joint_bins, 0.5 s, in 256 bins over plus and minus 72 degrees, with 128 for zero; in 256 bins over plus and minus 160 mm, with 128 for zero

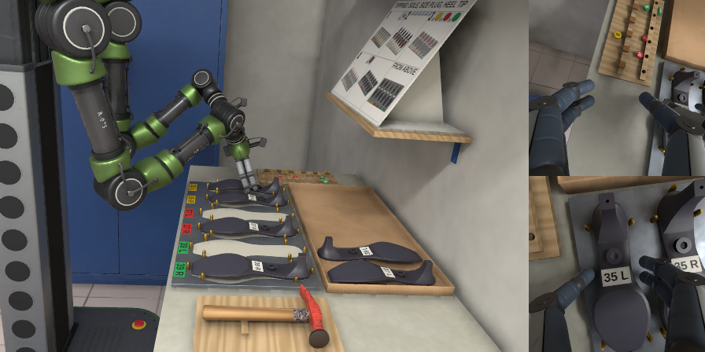R joints -36 9 113 17 -84 124, 496 69 832, 36 -8 -93, -6 -100 6, 59, tips 0 -39 145, 12 37 146, -12 37 146. L joints 19 -7 139 51 -99 92, 476 239 910, 57 0 -82, 14 -98 10, 58, tips 0 39 146, 12 -37 147, -12 -37 147. Torso joints 521. Base. Camera 374 -1227 1321, 12 94 -33, 99 -9 9

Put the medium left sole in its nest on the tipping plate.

138 132 140 134 111 126 119 128 128 128 128 128 128 128 128 128 128 128 128 128 128 128 118 128 128 128 128 128 128 128 128 128 128 128 128 128
